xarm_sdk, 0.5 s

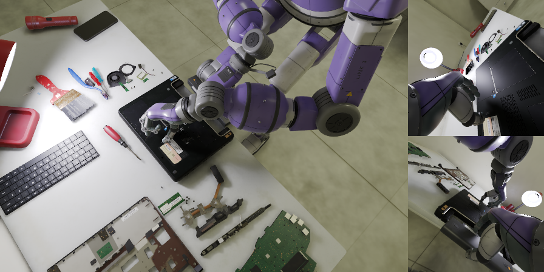R 259 17 27, 15 -7 -99, 99 -5 15, 39, tips 17 19 124, 23 73 125, 6 72 125, -10 43 56. L 466 5 49, 41 10 -91, -35 93 -6, 36, tips 15 -21 124, 24 -72 125, 7 -72 125, -10 -40 66. Base. Camera 655 340 788, -35 -30 -89, -76 65 8
right.set_servo_cartesian([258.7, 16.7, 27.0, 171.1, 3.7, 86.4])
right.set_gripper_position(343)
right.move_thumb(17.1, 18.8, 124.4)
right.move_index(23.1, 72.6, 125.4)
right.move_middle(5.5, 72.3, 124.8)
right.move_ring(-9.9, 43.0, 55.9)
left.set_servo_cartesian([466.3, 4.7, 49.0, -176.2, 24.8, -157.7])
left.set_gripper_position(318)
left.move_thumb(15.1, -21.5, 124.2)
left.move_index(23.9, -72.5, 125.0)
left.move_middle(6.5, -72.3, 125.3)
left.move_ring(-10.0, -40.2, 66.0)
base.move(0.0, 0.0, 0.0)

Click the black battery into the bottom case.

right.set_servo_cartesian([265.6, 16.2, 28.1, 171.2, 3.7, 86.3])
right.set_gripper_position(214)
right.move_thumb(21.4, 62.1, 107.3)
right.move_index(21.1, 52.6, 120.4)
right.move_middle(6.0, 54.2, 117.2)
right.move_ring(-9.9, 42.6, 55.9)
left.set_servo_cartesian([466.5, 4.8, 49.2, -176.2, 24.8, -157.7])
left.set_gripper_position(315)
left.move_thumb(15.1, -21.8, 124.3)
left.move_index(24.8, -72.2, 125.7)
left.move_ring(-10.0, -40.0, 65.9)
base.move(0.0, 0.2, 0.0)
